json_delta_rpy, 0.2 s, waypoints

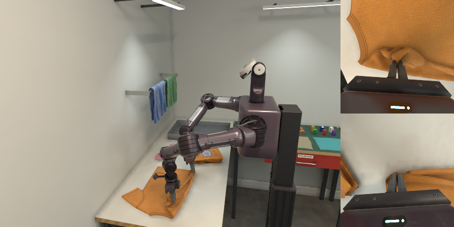R 417 -142 833, -18 1 -98, 0 100 1, 4. L 469 183 834, -9 0 -100, 0 -100 0, 4. Base. Camera 151 1306 1713, 26 -92 -31, -96 -26 -4

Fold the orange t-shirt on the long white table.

{"right": {"position": {"x": -1.4, "y": -0.8, "z": 4.8}, "rotation": {"roll": 0.0, "pitch": -0.7, "yaw": 0.0}, "grip": 0.00}, "left": {"position": {"x": -4.2, "y": 0.1, "z": 11.1}, "rotation": {"roll": 0.0, "pitch": -0.2, "yaw": 0.0}, "grip": 0.06}, "base": {"forward": 0.1, "left": 0.0, "turn_left": 0.0}}
